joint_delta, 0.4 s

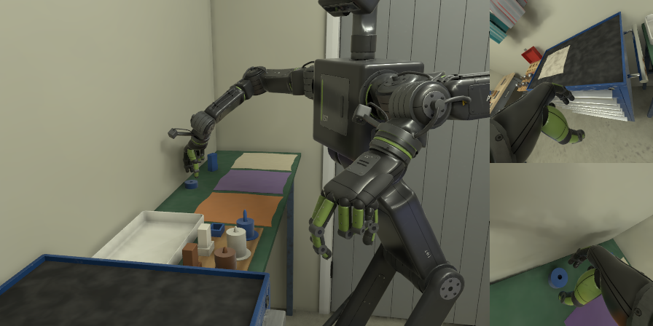R joints 85 72 -109 106 49 -87 124, 417 -475 59, -1 0 -100, 17 -99 0, 60, tips 15 9 124, 24 84 125, 7 84 125, -10 40 66, -21 39 59. L joints 66 116 -67 116 91 -50 14, 331 528 237, 1 0 -100, -99 -17 -1, 64, tips 15 -7 125, 24 -86 125, 6 -86 125, -10 -40 66, -22 -39 60. Torso joints 479. Base. Camera 620 1065 532, -24 -93 -28, -97 26 -2

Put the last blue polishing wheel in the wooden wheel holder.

R493476477468503530518501t500500500i500500500m500500500r500500499l500500500 Lt500500500i500500500m500500500r500500500l500500500 B500500500
